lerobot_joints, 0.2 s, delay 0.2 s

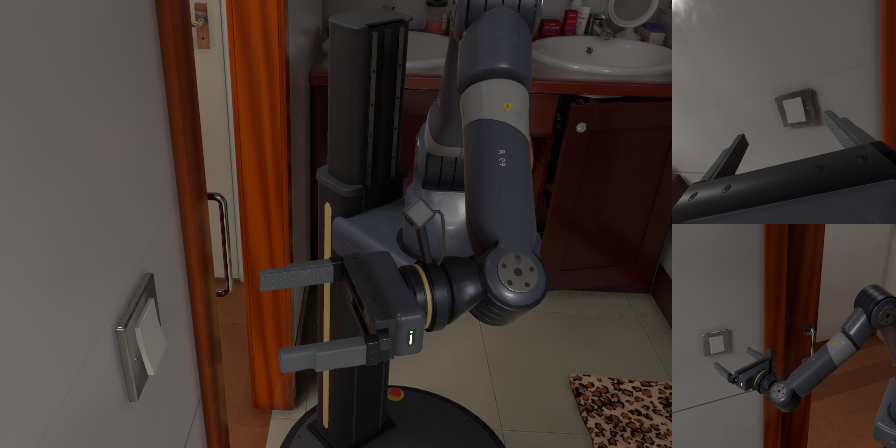R joints 41 42 83 -100 76 -53, 327 -521 1162, -41 -91 -1, -91 41 -1, 110. Torso joints 535. Camera 739 -787 1545, -68 54 -50, 62 79 2
{"j1.pos": 41.5, "j2.pos": 41.9, "j3.pos": 83.1, "j4.pos": -99.8, "j5.pos": 75.9, "j6.pos": -53.4, "grip.pos": 100, "t1.pos": 534.9}

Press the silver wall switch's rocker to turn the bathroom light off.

{"done": true}
